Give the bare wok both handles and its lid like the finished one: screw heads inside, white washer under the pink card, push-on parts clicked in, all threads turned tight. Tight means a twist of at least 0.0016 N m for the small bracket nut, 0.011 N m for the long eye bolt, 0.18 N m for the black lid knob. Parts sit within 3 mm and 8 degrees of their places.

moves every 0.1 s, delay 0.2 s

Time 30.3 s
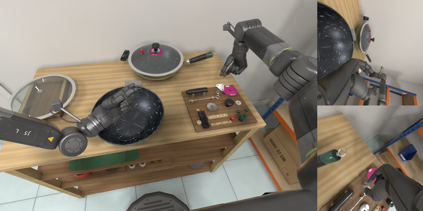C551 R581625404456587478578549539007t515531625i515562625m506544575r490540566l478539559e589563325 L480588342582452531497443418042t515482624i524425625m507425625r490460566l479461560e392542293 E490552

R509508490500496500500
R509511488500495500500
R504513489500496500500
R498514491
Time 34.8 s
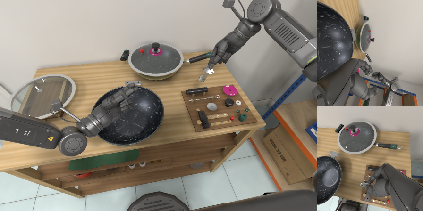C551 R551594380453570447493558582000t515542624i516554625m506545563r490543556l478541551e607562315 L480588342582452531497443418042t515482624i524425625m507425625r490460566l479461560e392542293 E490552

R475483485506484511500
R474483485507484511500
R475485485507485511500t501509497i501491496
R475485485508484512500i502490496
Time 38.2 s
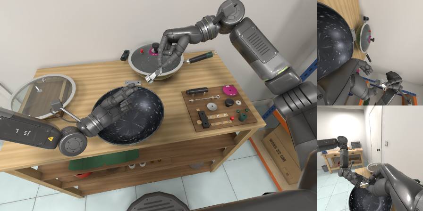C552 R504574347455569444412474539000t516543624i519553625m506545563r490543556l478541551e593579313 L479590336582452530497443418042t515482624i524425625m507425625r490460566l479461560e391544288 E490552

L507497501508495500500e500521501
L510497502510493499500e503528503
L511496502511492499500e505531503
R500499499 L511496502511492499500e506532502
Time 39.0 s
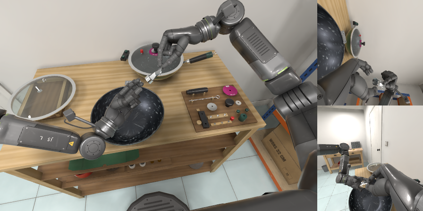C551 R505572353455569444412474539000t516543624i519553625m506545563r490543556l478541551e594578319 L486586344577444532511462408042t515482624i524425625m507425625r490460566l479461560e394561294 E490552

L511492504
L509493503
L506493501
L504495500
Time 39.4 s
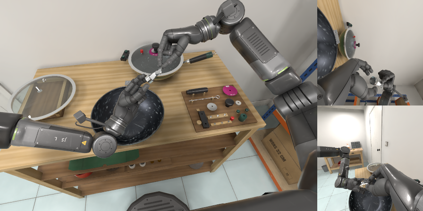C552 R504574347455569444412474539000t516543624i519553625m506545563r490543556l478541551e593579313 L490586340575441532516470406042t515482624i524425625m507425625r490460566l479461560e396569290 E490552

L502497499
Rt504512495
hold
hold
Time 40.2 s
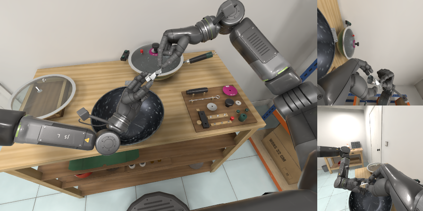C552 R504574347455569444412474539000t517544624i519553625m506545563r490543556l478541551e593579313 L492584341575442532516469406040t515481624i524426625m507426625r490460566l479461560e398569291 E490552

L500499499501500500500t500497500i500505500m500505500
Lt500497500i500505500m500505500
Lt500497500i500505500m500505500
Lt500496500i500505500m500505500
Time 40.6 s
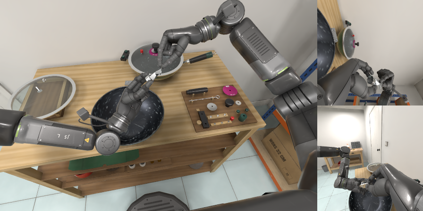C552 R504574347455569444412474539000t517544624i519553625m506545563r490543556l478541551e593579313 L492584341575441532516470406028t515476624i524433625m507433625r490460566l479461560e398569291 E490552

Lt500501500i500505500m499500500
Li500505500
Lt500496500i499501500m500503499
Lt501490498i499501499m500505498r500500498l500500498
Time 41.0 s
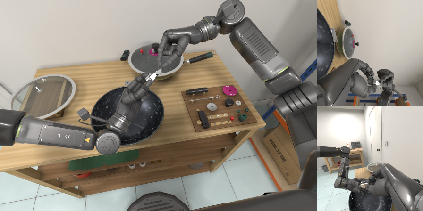C552 R504574347455569444412474539000t517544624i519553625m506545563r490543556l478541551e593579313 L492584341575441531516470406023t515476624i524439626m506436626r490460566l479461560e398569291 E490552

Lt501492499i499500499m500504499r500500497l500500497
Rt505511496 Li500502499r500500497
L499499499t500494499i500503499m500504499r500500497l501500497
Lr500500497
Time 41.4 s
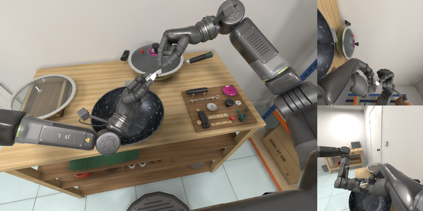C552 R504574347455569444412474539000t517544624i519554625m506545563r490543556l478541551e593579313 L492584341575441531516470406021t515474624i524438625m506437626r490460564l479461558e398569291 E490552

Ll501499498
Lm500505498r500499498l500499498
Lt500493498r500499498
Rt502506498i500493497 Ll500499498
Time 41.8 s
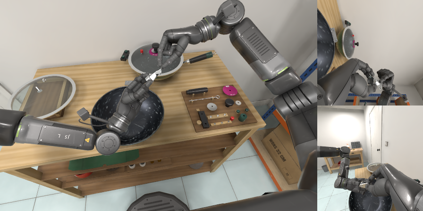C552 R504574347455569444412474539000t517543624i519554625m506545563r490543556l478541551e593579313 L492584341575441531516470406021t515474624i524439625m506437626r490459560l479460554e398569291 E490552

Rt501500500i500499500 Lr500499498
Rt500499500i500501500 Li499503499
Rt500498500i500501500 Lr499499499
Rt500498500i500502500 Lr499499499
Rt500497500i500502500 Lt500492498l500499499
Rt500491500i499508500m500499504r500499502l500500502
Rt499491500i497508500m500498507r500498506l501497503
Rt499493500i497504500m500498507r500500505l501498505 Lm500505498r500499499
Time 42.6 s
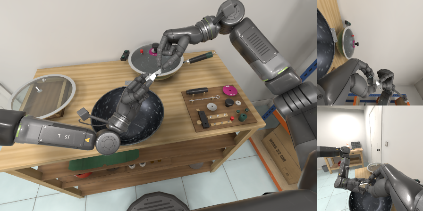C552 R504574347455569444412474539000t516540624i519557625m506545563r490543556l478541551e593579313 L492584341575441531516470406021t515474624i524439625m506437625r490458557l478459552e398569291 E490552

Rm500500506r500500503l500499502
Rt499498500m500501504r500500502l500500502 Ll500500499
Rm500500502r500500502l501500502
Rm500500502r500500502l501500502
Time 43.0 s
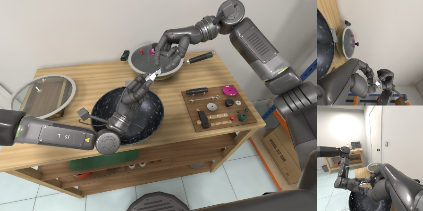C552 R504574347455569444412474539007t516531624i516563625m506543571r490542562l478539556e593579313 L492584341575441531516470406021t515474624i524439625m507437625r490457556l478458552e398569291 E490552

Rr500500502l501500502
Rl500500502
Rr500499501 Lt501483496i499507498m499509496r500501501l501500501
Rr500499501 Lt502472491i498513496m499515494
Lt503466487i498516494m499518492
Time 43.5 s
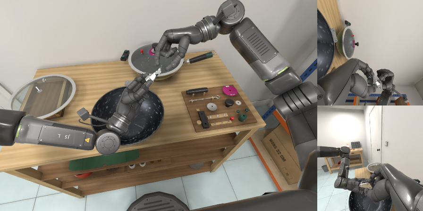C552 R504574347455569444412474539008t515530624i516563625m507543574r490541565l479539559e593579313 L492584341575441531516470406021t515474624i524439625m507437625r490457556l478458551e398569291 E490552

Lr500499499
Lt503466486i497516494m499519491l500500499
hold
hold
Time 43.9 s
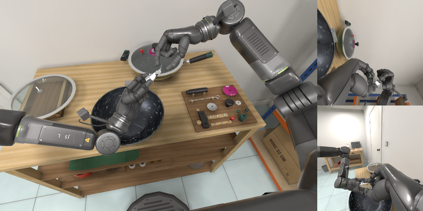C552 R504574347455569444412474539008t515530624i516563625m507543574r490540566l478539559e593579313 L492584341575441531516470406018t515472624i525441625m506437625r490457557l478458552e398569291 E490552

B498503497
B494514490
B488528479
B482541469
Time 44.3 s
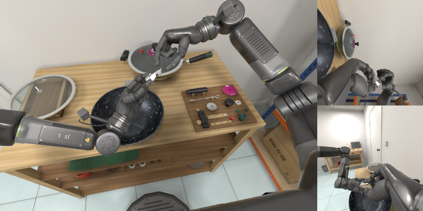C551 R505572352454569444412474540008t515530624i516563625m507543574r490540566l478539559e593578316 L493583346575442531515470406018t515472624i525441625m506437625r490457556l478458551e397567296 E490552

B478549464
B477552463
B479548465
B484539471
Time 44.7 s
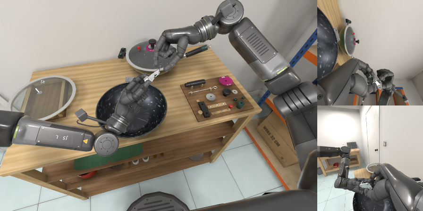C552 R501574346454570444412474540008t515530624i516563625m507543574r490540566l478539559e592579314 L489584339575441530515470406018t515472624i525441625m506437625r490457556l478458551e395569291 E490552

B489526480
B495511491
hold
hold
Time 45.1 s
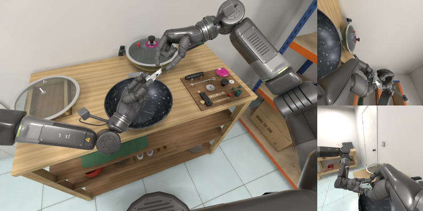C552 R498574350455570444412475540008t515530624i516563625m507543574r490540566l478539559e588579315 L486584344575441530515470406018t515472624i525441625m506437625r490457556l478458551e393569297 E490552

hold
hold
hold
hold
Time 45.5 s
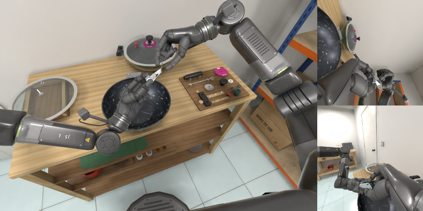C552 R504572345454569444412474540008t515530624i516563625m507543574r490540566l478539559e592577309 L492582339575442531516470406018t515472624i525441625m506437625r490457556l478458551e397566289 E490552

Lt504467486m499520490
hold
hold
hold
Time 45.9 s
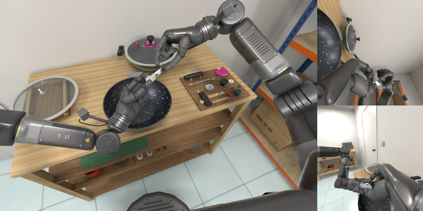C552 R505571345455569444412474540008t515530624i516563625m507543574r490540566l478539559e594577310 L493582339575441531516470406018t515472624i525441625m507437625r490457556l478458551e398566290 E490552

R504491504
R510485511
R520487518501503498500
R528495523503507495500
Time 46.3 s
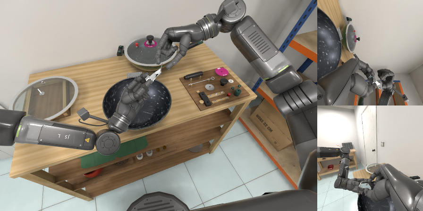C552 R506569346455569444412474540008t515530624i516563625m507543574r490540566l478539559e593576310 L492582339575441531516470406018t516472624i525441625m507437625r490457556l478458551e398566289 E490552

R532510522504511492500
R532525517505513490500 L500499498
R531534514506513489500 L500502495497500497500
R530535514507513489500 L500506492493500494500
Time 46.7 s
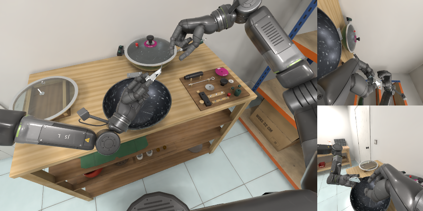C552 R517571356455575452415480549008t515530624i516563625m507543574r490540566l478539559e597572310 L493582339575441531516470406018t516472624i525441625m507437625r490457556l478458551e398566289 E490552

R529534513508512489500 L499511489489500490500
R530535514508512489500e520499483 L499513487487500487500
R529534514508511488500 L500515485485500485500
R529534514509510488500 L500515485485500485500
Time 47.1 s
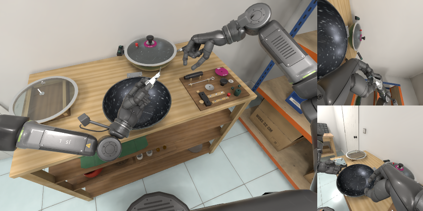C552 R530586363460586468423487562008t515530624i516563625m507543574r490540566l478539559e606573303 L492585336569438538512458410018t516472624i525441625m507437625r490457556l478458551e398570288 E490552

R529534514509508488500 L500515484485500485500
R529534514509508488500 L499514485485500485500e503515495
R528534515509507488500 L500513486485500486500
R528535515509506487500 L500513486485499486500
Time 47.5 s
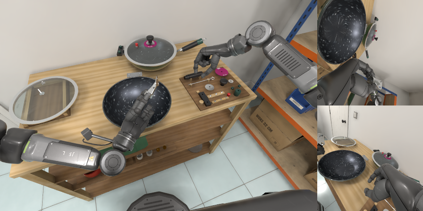C552 R545604371474595486431492572008t515530624i516563625m507543574r490540566l478539559e613574295 L492592330553435554499436424018t516472624i525441625m507437625r490457556l478458551e399580285 E490552

R528535515509505487500 L500513486485499485500
R528534514509504487500 L499513486485499485500
R528534514509503487500 L499513486486499485500
R528534514509502487500 L499513487486499485500
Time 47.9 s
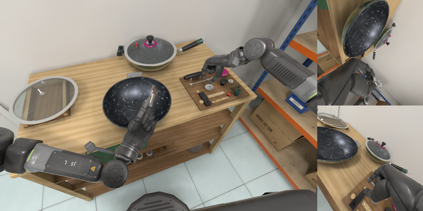C552 R556617377489599498435494575008t515530624i516563625m507543574r490540566l478539559e614575293 L492598326540438567486423437018t516472624i525441625m507437625r490457556l478458551e400585283 E490552

R522528511508501490500 L500513487486498485500e503513493
R516520508506501493500 L499512487485498485500t505467486
R508509504503501496500 L500511488486498484500
L499512488486498484500
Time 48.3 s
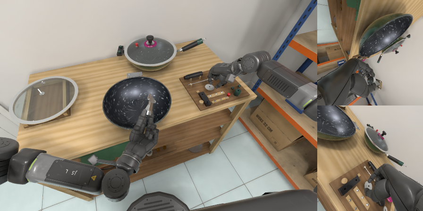C552 R568630383504599509436496577008t515530624i516563625m507543574r490540566l478539559e614578292 L491604321526446580470416454018t516472624i525441625m507437625r490457556l478458551e400591279 E490552

L499512488486498485500
L499511489486497485500
L499510489486497485500t501470488i496515494m499518491
L499510489486497485500t499476492i497511496m499514494r500500499e499507492
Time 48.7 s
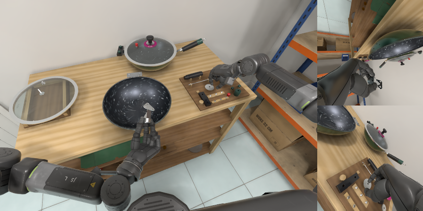C552 R569632384507599511436496577008t515530624i516563625m507543574r490540566l478539559e614578291 L490610317513460591452417470018t518472624i525440625m507438625r490457556l478458551e400596275 E490552

L498511490486497485500e499506493
R499499499 L498511491486496485500
L498510491486496485500
L499509491486496485500
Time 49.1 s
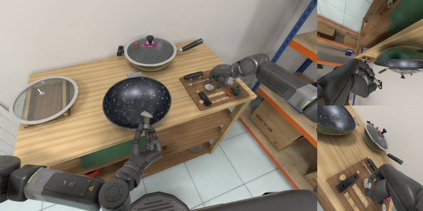C552 R569632384507599510436496577008t515530624i516563625m507543574r490540566l478539559e614578291 L490615313501479598436425484018t517473624i525440625m507438625r490457556l478458551e400599271 E490552

L498510491486496484500
L498510492486495485500
L498510493487495485500
L498510493487495485500
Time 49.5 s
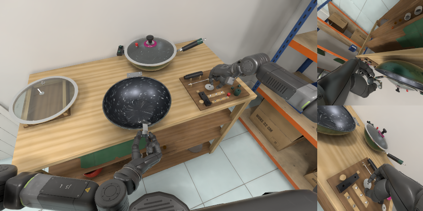C552 R569632384507599511436496577008t515530624i516563625m507543574r490540566l478539559e614578291 L489620310492500600421439494018t517473624i525440625m507438625r490457556l478458551e399602267 E490552

L497510493486495485500
L497509494486494485500e494500492
L497509494486494485500
L497510495487494485500
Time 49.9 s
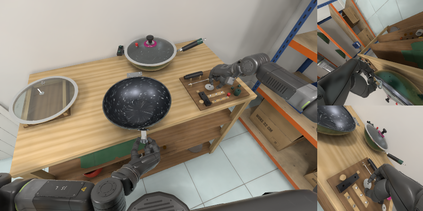C552 R569632384507599510436496577008t515530624i516563625m507543574r490540566l478539559e614578291 L488626307487523597410456498018t517473624i525440625m507438625r490457556l478458551e397604262 E490552

L497512499488494487500
L496513503491495490500
L496512507494498494500
L497511509t499476492
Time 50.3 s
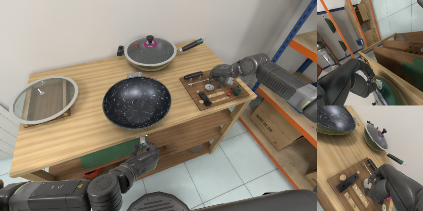C552 R569632384507599511436496577008t515530624i516563625m507543574r490540566l478539559e614578292 L487632306485542589403474496018t517473624i525440625m507438625r490457556l478458551e394604258 E490552

L498505507500500499500
hold
hold
L499499499
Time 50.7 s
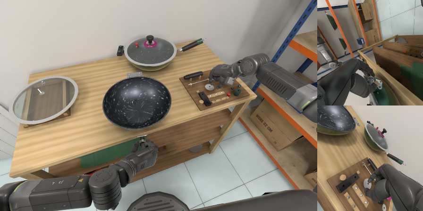C552 R569632384507599510436496577008t515530624i516563625m507543574r490540566l478539559e614578291 L487636309486546588402478496018t516473624i525440625m507438626r490457556l478458551e393604257 E490552

hold
hold
Lt501474491m499516493
hold
Lt501473490i497512495m499516492
Lt501472490
Lm499517492
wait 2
